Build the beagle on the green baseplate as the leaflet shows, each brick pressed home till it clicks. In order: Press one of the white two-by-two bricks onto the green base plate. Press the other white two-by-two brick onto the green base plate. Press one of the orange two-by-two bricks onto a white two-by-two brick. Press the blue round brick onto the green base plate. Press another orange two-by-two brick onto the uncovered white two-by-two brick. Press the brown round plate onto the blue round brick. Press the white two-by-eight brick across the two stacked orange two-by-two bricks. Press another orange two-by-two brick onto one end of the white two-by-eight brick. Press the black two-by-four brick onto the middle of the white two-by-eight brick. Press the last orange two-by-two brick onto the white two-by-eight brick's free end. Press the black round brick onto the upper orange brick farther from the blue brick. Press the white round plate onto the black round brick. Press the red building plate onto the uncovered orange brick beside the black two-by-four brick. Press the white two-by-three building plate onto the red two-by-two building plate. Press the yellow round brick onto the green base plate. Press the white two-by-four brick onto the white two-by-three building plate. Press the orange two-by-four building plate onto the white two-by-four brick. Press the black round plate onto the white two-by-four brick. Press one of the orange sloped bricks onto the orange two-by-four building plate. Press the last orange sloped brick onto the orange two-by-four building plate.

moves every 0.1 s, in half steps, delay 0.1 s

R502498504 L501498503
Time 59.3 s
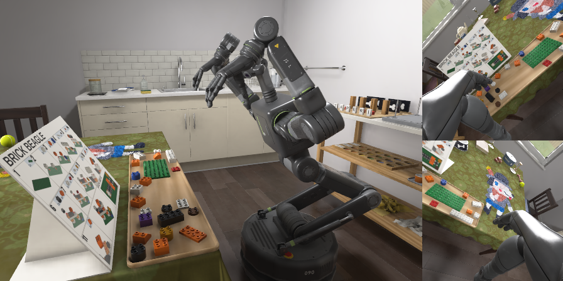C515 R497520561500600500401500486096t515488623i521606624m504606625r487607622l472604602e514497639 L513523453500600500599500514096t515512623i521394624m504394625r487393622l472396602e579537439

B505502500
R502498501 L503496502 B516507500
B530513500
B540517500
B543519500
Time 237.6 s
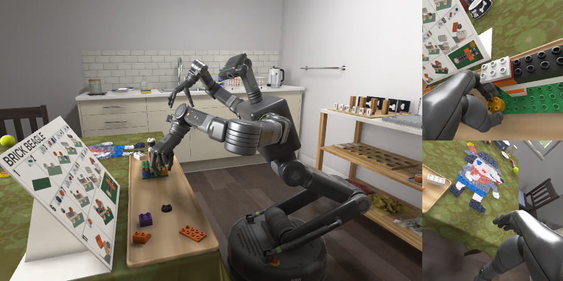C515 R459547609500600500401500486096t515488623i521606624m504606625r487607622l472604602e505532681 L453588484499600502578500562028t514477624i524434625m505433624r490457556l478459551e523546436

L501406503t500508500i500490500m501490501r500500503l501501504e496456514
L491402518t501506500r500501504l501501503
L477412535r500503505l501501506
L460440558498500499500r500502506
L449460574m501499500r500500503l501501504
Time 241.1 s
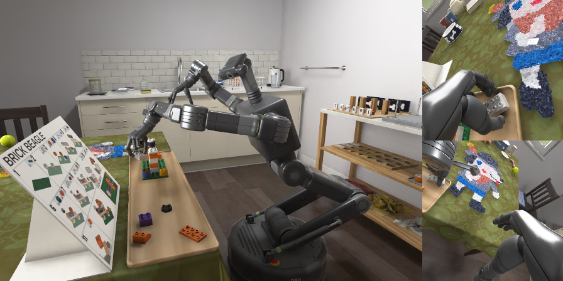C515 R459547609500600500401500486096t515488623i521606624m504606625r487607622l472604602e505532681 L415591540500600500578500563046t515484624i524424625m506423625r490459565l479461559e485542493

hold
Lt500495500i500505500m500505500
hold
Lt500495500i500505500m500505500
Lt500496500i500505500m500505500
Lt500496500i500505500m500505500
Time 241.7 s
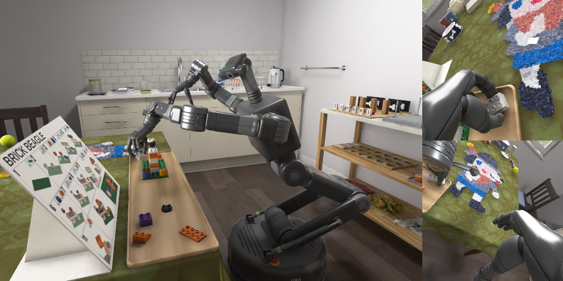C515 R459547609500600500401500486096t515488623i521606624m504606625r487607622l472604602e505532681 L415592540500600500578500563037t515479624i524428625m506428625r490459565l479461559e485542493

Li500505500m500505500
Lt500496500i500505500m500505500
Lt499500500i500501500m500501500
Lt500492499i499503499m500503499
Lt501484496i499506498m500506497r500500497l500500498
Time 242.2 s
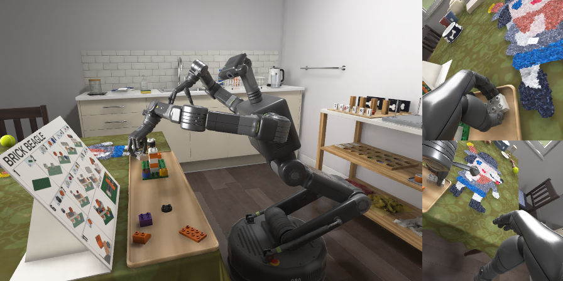C515 R459547609500600500401500486096t515488623i521606624m504606625r487607622l472604602e505532681 L415592540500600500578500563029t515477625i524434626m506433626r490459565l479461559e485542493

Lt502479494i498509497m499509496l501500497
Lr500500497
L503486499t502480494i499511497m499510496r500500497l501499497
L504464498m500510497
L504436493t501481495r500500497l500500498
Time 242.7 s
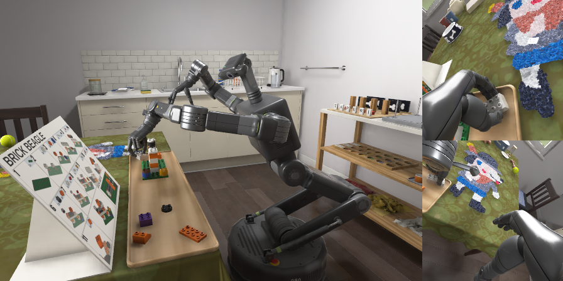C515 R459547609500600500401500486096t515488623i521606624m504606625r487607622l472604602e505532681 L415591540500600500578500563026t515475624i523434625m506433625r490459562l479461556e485542493

L509414487500502500500i498511497r500499497l500500498
L516404475500506500500e516450482
L525406461500510500500e521452464
L533416445500514500500r500499498l500499498e527460444
L539430432501518498500e534470425
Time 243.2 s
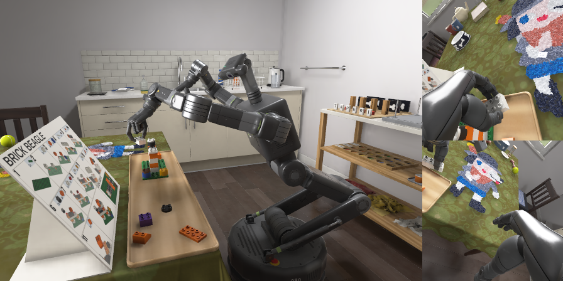C515 R459547609500600500401500486096t515488623i521606624m504606625r487607622l472604602e505532681 L418570535499600500580501560026t515475624i524434625m506434625r490459558l479460553e488532488

L547444423501520498500
L552460417500520500500r499499499l500499499
L552472412500522500500
L554482409500522500500
L554492409501522498500e562518407
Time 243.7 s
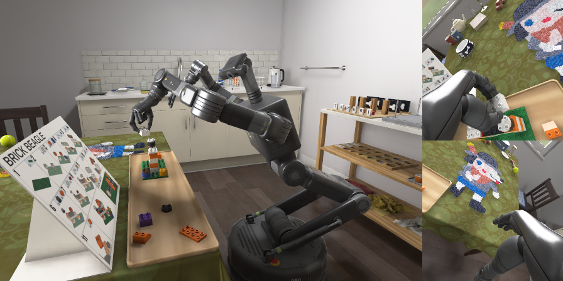C515 R459547609500600500401500486096t515488623i521606624m504606625r487607622l472604602e505532681 L430557515499600500590501544026t515475624i523434625m506434625r490457556l478459551e500528465

L554502409499522497500e568522413
L547516421500520500500e562526426
L535534442500516500500
L522542466
L510534485499504497500
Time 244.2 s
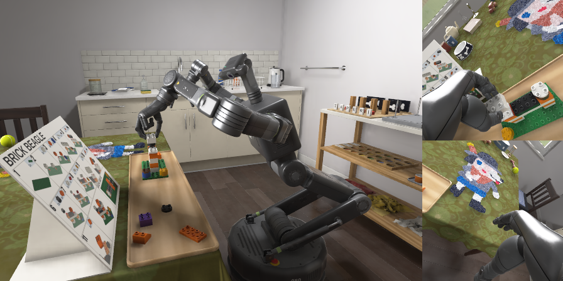C515 R459547609500600500401500486096t515488623i521606624m504606625r487607622l472604602e505533681 L442560494499600500596501527026t515475624i523434625m506434625r490457556l478459551e517534443

L504522498
L503510499500500500500
L502500501
hold
hold
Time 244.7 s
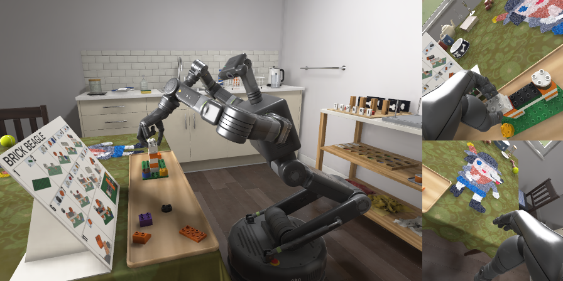C515 R459547609500600500401500486096t515488623i521606624m504606625r487607622l472604602e505533681 L443566492500600500597500526026t515475624i523434625m506434625r490457556l478459551e519537441

hold
hold
hold
L502498501
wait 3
L502498501500498500500
L499500502500496500500
L499502502
L500504500
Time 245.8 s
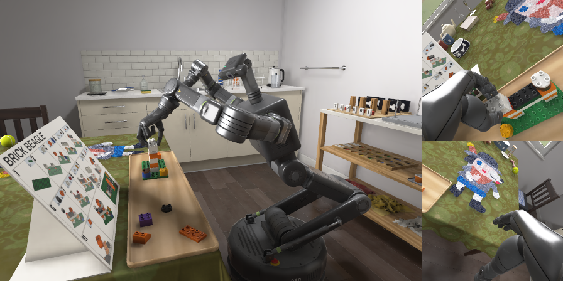C515 R459547609500600500401500486096t515488623i521606624m504606625r487607622l472604602e505533681 L443566492500600500596500527026t515475624i523434625m506434625r490457556l478459551e518537441

L504504498
hold
L506500502
L504500505
L501500503
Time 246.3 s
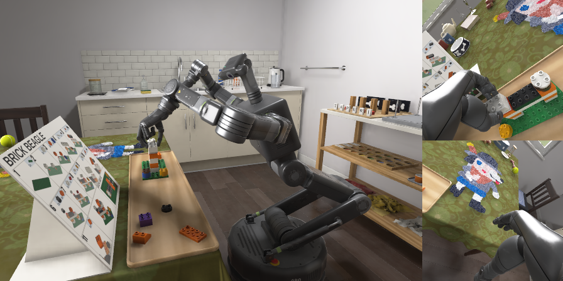C515 R459547609500600500401500486096t515488623i521606624m504606625r487607622l472604602e505533681 L443567492500600500596500527026t515475624i523434625m506434625r490457556l478459551e518538441

L497502501
L498504499
L501508498
hold
hold
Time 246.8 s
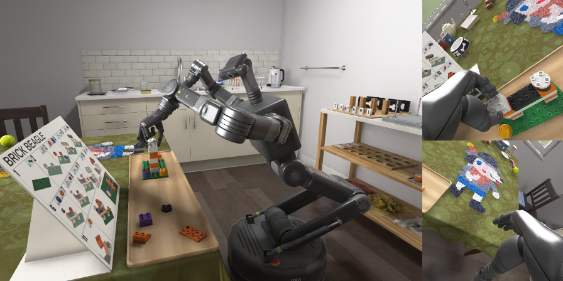C515 R459547609500600500401500486096t515488623i521606624m504606625r487607622l472604602e505533681 L443567493500600500596500527026t515475624i523434625m506434625r490457556l478459551e518538441

L501512498500500500500t502475493i499512497m499512496
L501520498t504464485i498518494m499517492
L502524497t504462484i498519494m499518492
L502524497
L501528498i497519493
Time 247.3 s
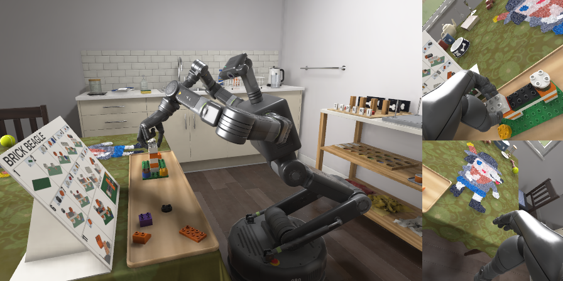C515 R460547609500600500401500486096t515488623i521606624m504606625r487607622l472604602e505533681 L443568493499600500596501527025t515475624i524435625m506434625r490457556l478459551e518539441

L501532498
hold
hold
hold
hold
L502514497t502479494i499509497m500509497
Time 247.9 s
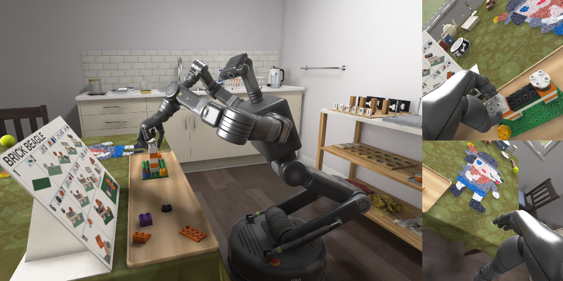C515 R460547609500600500401500486096t515488623i521606624m504606625r487607622l472604602e504533681 L442569493498600500596502528025t514476624i523436625m505435624r490457556l478459551e518539441

L504500498t500499500i500500501m500501500
L504498498t500501500i500499500m500499500
L504496498t500501500i500498500m500498500
L504482498t500501500m500498500
L504464498t500502500i500498500m500498500
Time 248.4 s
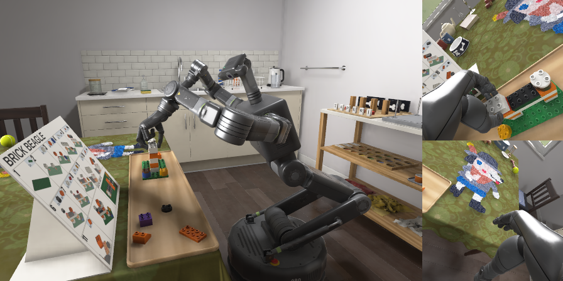C515 R459547609500600500401500486096t515488623i521606624m504606625r487607622l472604602e504533681 L443568493500600500596500527030t514478624i523433625m505433624r490457556l478459551e517539441

L503456499t500505499i500493500m500493500r500501502l500500502e500476507
L502462501t501504500m500493501r500502506l500501503
L502478501t501502500i500494500m501494501r500501505l501502506
L502490501
Lr500500502l500500503
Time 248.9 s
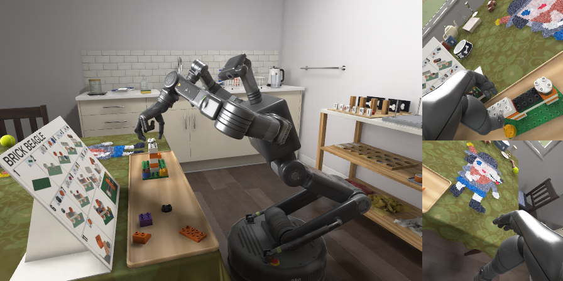C515 R459547609500600500401500486096t515488623i521606624m504606625r487607622l472604602e504533681 L443560492500600500596500527042t515483624i523426625m506425625r490459561l478460555e518535442

Lr500500502l500500502
Lr500500502
Lr500500502l501500502
Lr500500502
L503502499l501500501
Lr500501501
Lr500501501
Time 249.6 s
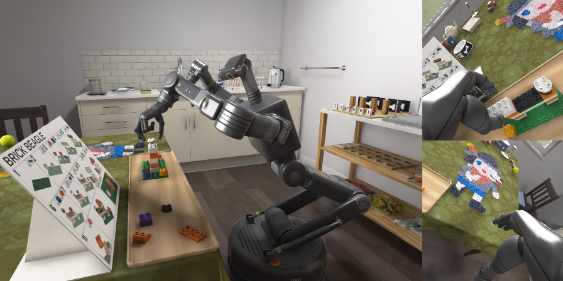C515 R459547609500600500401500486096t515488623i521606624m504606625r487607622l472604602e504533681 L443560493500600500596500527042t515482624i523425625m506425625r490459565l479460559e518535442

L500498500
hold
Lt500500501i500498501m500501500
Lt500507502i499490502m499509497
Lt500517501i496480501m499523480
Lt500525499i493475499m499529461
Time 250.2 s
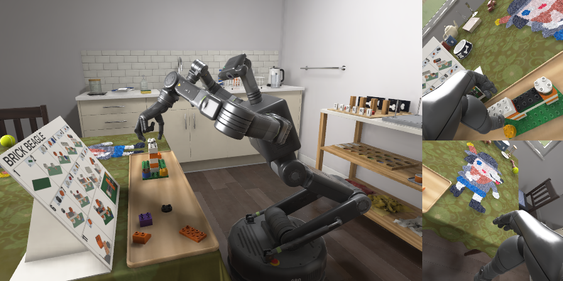C515 R459547609500600500401500486096t515488623i521606624m504606625r487607622l472604602e504533681 L443560493500600500596500527045t515484625i523422626m506427625r490460566l479461559e518535443

Lt500523497i494480497m500521455
Li498489497m500508474
Li498496498m501501488
Lm501500496
Li498499500
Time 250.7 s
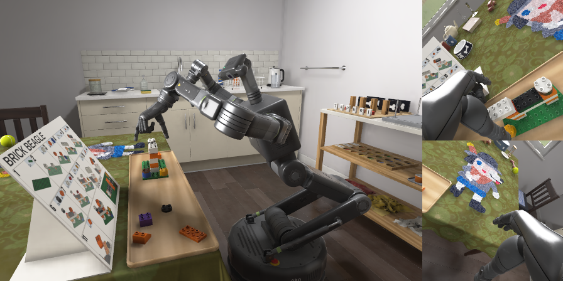C515 R459547609500600500401500486096t515488623i521606624m504606625r487607622l472604602e504533681 L443560493500600500596500527071t515511623i517395624m505456578r490460566l479461559e518535443

hold
hold
hold
hold
L507478490500498500500t500490502i500504502
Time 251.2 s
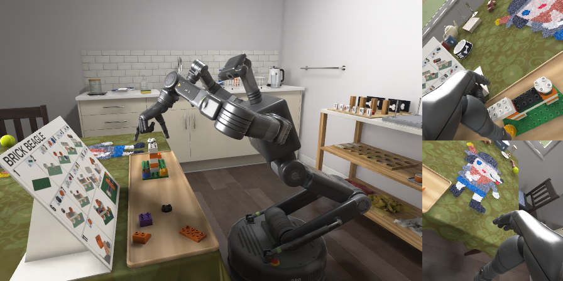C515 R459547609500600500401500486096t515488623i521606624m504606625r487607622l472604602e504533681 L443560493500600500596500527072t515512623i515394624m506456575r490460566l479461559e518535443

L513462475500494500500t500485502i500510502
L527460446500490500500t500484498i500511501
L539472418500486500500t500488493i500513497
L546484403502484501500t500490487i500511492e561510461
L546494399500482500500t501490485i500512485
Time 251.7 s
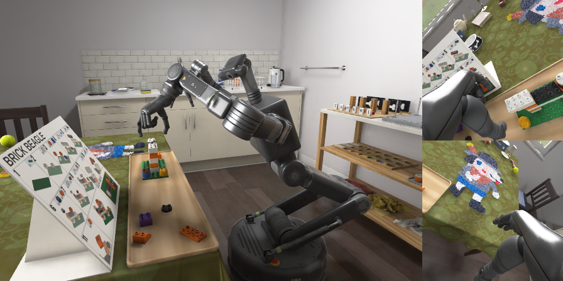C515 R459547609500600500401500486096t515488623i521606624m504606625r487607622l472604602e504533681 L449553479500600500593500535044t515493620i515410624m506456575r490460566l479461559e524534439

L548498400500482500500t501489489i501511486
L546504399500482500500t500494494i501510491
L545504401498482499500t500497498i501503496
L547504402498482499500t500496499i500502499
L547506402500482500500t500500499i500501499
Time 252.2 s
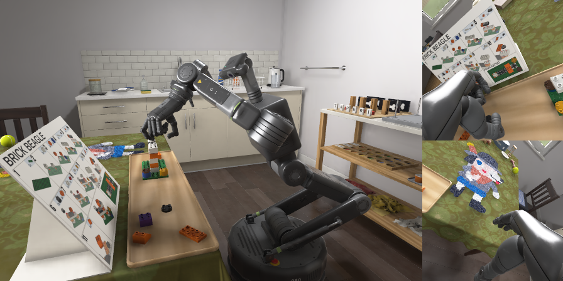C515 R459547609500600500401500486096t515488623i521606624m504606625r487607622l472604602e505532681 L461554453500600500586500550026t516482607i516425608m506456575r490460566l479461559e541540429

L547510402500482500500t500495499i501507498m500500498r500500499l500500499
L546516403500482500500t501500500i500502500m500500499r500500501l500501500
L545518405498482499500t500498500i500503500r501500500
L545522405498482499500t501491497i501509497m500500498r500500498l500500498
L544528407500484500500t500500501i500501500m500500501r500499500l500499500
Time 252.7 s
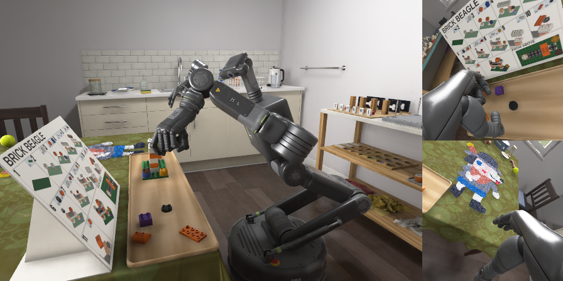C515 R459547609500600500401500486096t515488623i521606624m504606625r487607622l472604602e505532681 L473558426500600500577500564021t516478606i517429607m506456574r490460566l479461559e557548425

L543534408500484500500t500501501i499497501r500500501l500500501
L541542410500484500500i499494502
L540552416497484501500
L537562424497486501500
L532574435500488500500e542522506
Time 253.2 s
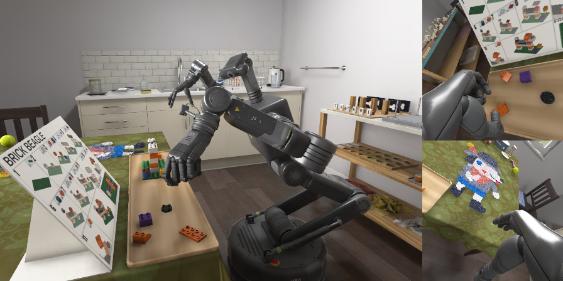C515 R459547609500600500401500486096t515488623i521606624m504606625r487607622l472604602e505532681 L483570402500600500567500574020t516478607i517428607m506456574r490460566l479461560e570554424

L526582448500490500500e537520502
L516582468e529516502
L509570482499496502500e522510502
L506554494e513506501
L503536499e507504500
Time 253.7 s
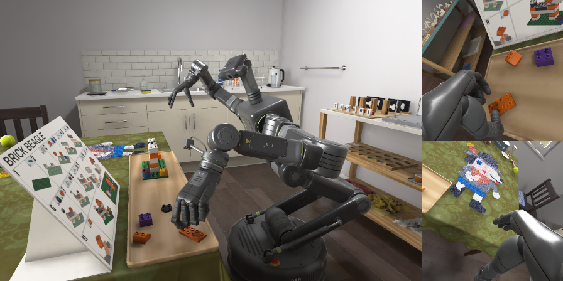C515 R459547609500600500401500486096t515488623i521606624m504606625r487607622l472604602e504533681 L488591392500600500562500579020t516478607i517428607m506456574r490460566l479461560e579559425

L501516503e503502499
Le499500497
hold
hold
hold
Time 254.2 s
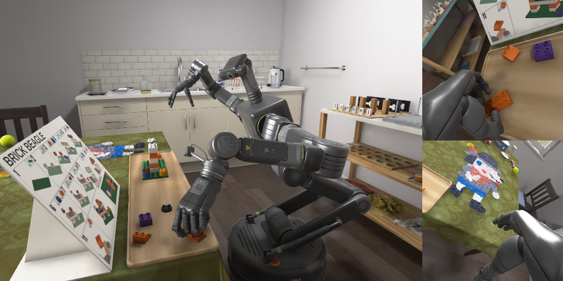C515 R459547609500600500401500486096t515488623i521606624m504606625r487607622l472604602e504533681 L488595392500600500562500579020t516478607i517428607m506456574r490460566l479461560e581559426

hold
L501494503
hold
L501494503
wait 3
L502502501
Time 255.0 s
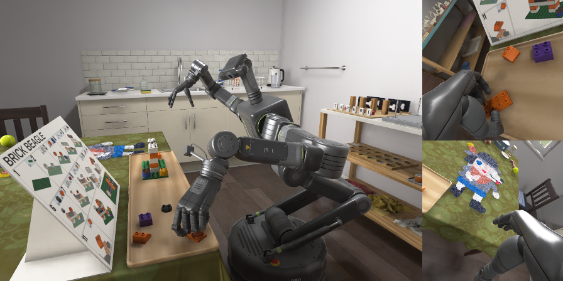C515 R459547609500600500401500486096t515488623i521606624m504606625r487607622l472604602e504533681 L488594392500600500562500579020t516478607i517428607m506456574r490460566l479461560e580559425

L502506501
L502506501
L501502503
L502500504
hold
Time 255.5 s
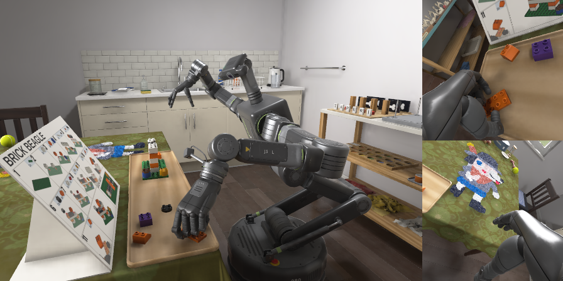C515 R459547609500600500401500486096t515488623i521606624m504606625r487607622l472604602e504533681 L488596392500600500562500579020t516478607i517428607m506456574r490460566l479461560e581559426

L502498501
hold
Lt501497499i500503500
Lt501495499i501505500
Lt501495500
Li500505500
Li500505500
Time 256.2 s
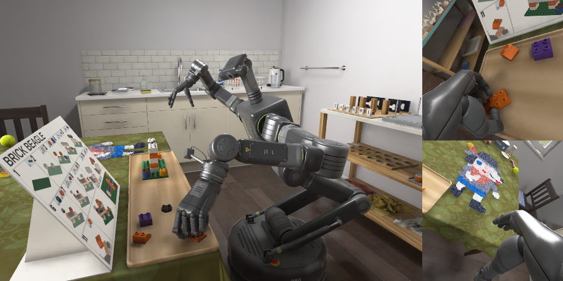C515 R459547609500600500401500486096t515488623i521606624m504606625r487607622l472604602e504533681 L488596392500600500562500579014t517474606i517432607m506456574r490460566l479461560e581559426

Lt500499500i500505500
Lt500498500i500505500
Lt500497500i500505500
Lt500496500i500505500
Lt500499499i500502499
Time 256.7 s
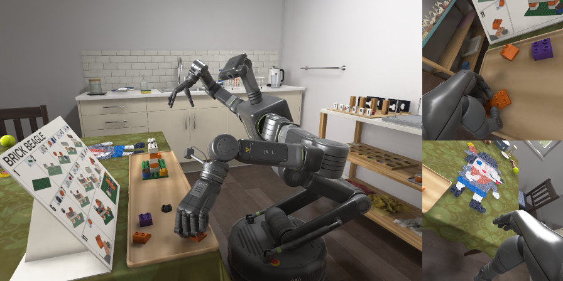C515 R459547609500600500401500486096t515488623i521606624m504606625r487607622l472604602e504533681 L488596392500600500562500579009t517471607i518439608m506457574r490460566l479461560e581559426

Lt501495497i501505497m500500498r500500498l500499498
Lt501491495i502509494m500500497r500500497l501500497
L502492501500502500500t501490495m500500497l501499497
L501472503t501489495i502512494m500500497r500500497l501499497
L501446506500502500500m500500497r500500497
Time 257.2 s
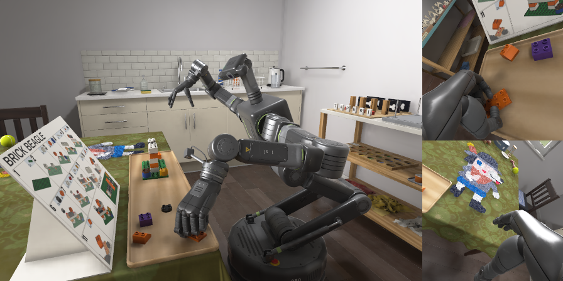C515 R459547609500600500401500486096t515488623i521606624m504606625r487607622l472604602e504533681 L488596392500600500562500578008t518470607i518439608m506456572r490460564l479461557e581559426

L494418520500510500500m500500497l500500498
L487404535500520500500m500500497r500500497l500500498
L480410549498530499500
L475426558500536500500m500500497r500500497l500499498
L474442562500538500500
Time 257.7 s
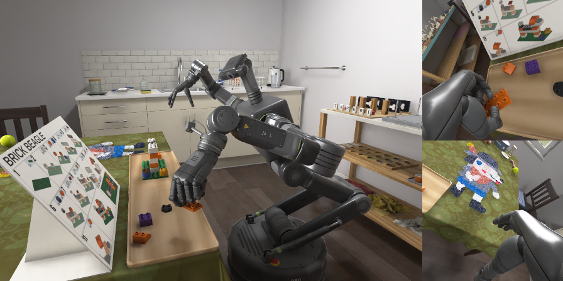C515 R459547609500600500401500486096t515488623i521606624m504606625r487607622l472604602e504533681 L485577398500600500572500569008t518470607i518439608m506456567r491460560l479460554e576557425

L474454562500538500500m500500497r499499498l500499498
L473462564500538500500
L473468564500540500500
L475474565500538500500m500499499r500499499l500499499e477486499
L475478565502538501500e477484499
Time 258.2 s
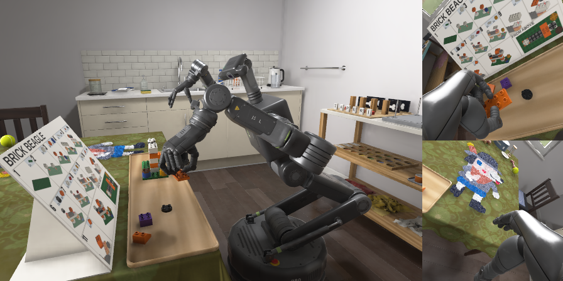C515 R459547609500600500401500486096t515488623i521606624m504606625r487607622l472604602e504533681 L478565414500600500592500540007t518470607i518439608m507456564r490459557l478459552e569555424

L473478564502538501500e474484500
L474482562500538500500m500499499r500498499e469486499
Re501500498 L474486562500538500500e470484502
L474486562500538500500
L473484564502538501500
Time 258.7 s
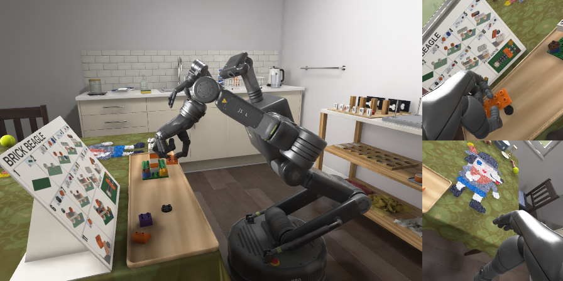C515 R459547609500600500401500486096t515488623i521606624m504606625r487607622l472604602e505532681 L471561431500600500600500505008t518470607i518439608m506455563r490457556l478458551e562550424

L475486565502540501500
L476490563500538500500
L474492562500538500500
L474492562502538501500
L473492564502540501500e456484510
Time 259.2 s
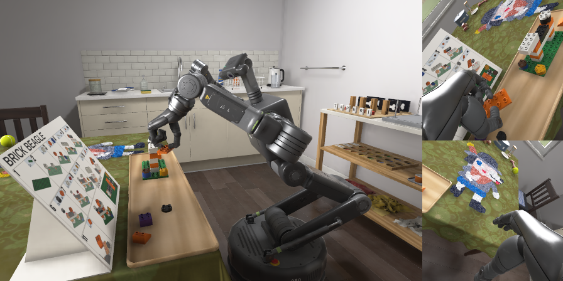C515 R459547609500600500401500486096t515488623i521606624m504606625r487607622l472604602e505532681 L463558448500600500595499470008t518470607i518439608m506455562r490457556l478458551e552547426

Re493504496 L475494565500540500500e455480511
L474496562500538500500
L474496562500538500500
L473494564500538500500
L476496563500538500500
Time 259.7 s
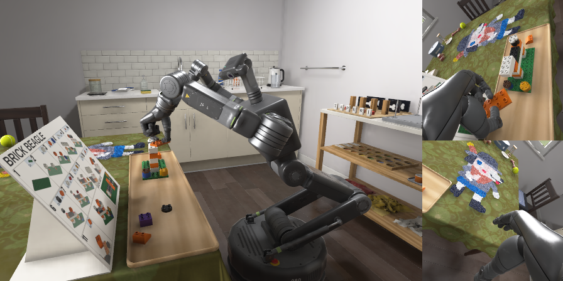C515 R459547609500600500401500486096t515488623i521606624m504606625r487607622l472604602e504533681 L456558464500600500579500438008t518470607i518439608m506455562r490457556l478458551e540543429

L474498562502538501500
L474498562502538501500
L474502562500538500500e443490532
L475504565499538502500e444490535
L474506562501538503500e439496539
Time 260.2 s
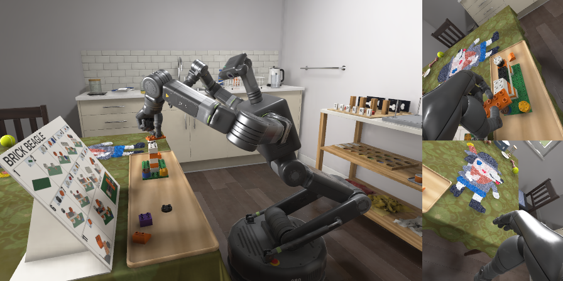C515 R459547609500600500401500486096t515488623i521606624m504606625r487607622l472604602e505533681 L448558481501600500552500415008t518470607i518439608m506455562r490457556l478458551e525541436

L477516554500534500500e445502538
L483522544500528500500
L492526528500516500500
L497526512502506501500
L501516503502502501500
